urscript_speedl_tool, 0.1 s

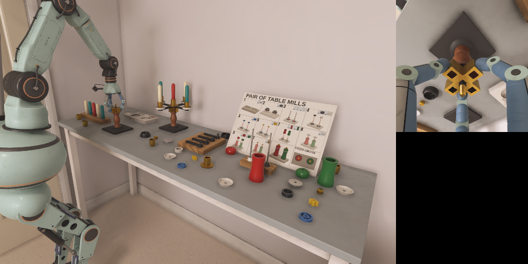R -472 344 1339, 2 100 0, 38 -1 93, 45, tips 0 -29 146, 27 15 146, -26 16 146. Base. Camera 475, 1 33 94, 100 -3 0

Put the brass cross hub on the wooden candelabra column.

speedl(in_tool([0.000, 0.000, 0.000, 0.00, 0.00, 0.00]), a=5)
rq_move(172)
set_thumb([0.000, -0.032, 0.001])
set_index([0.021, 0.011, 0.001])
set_middle([-0.022, 0.021, 0.001])
set_base([0.000, 0.000, 0.00])
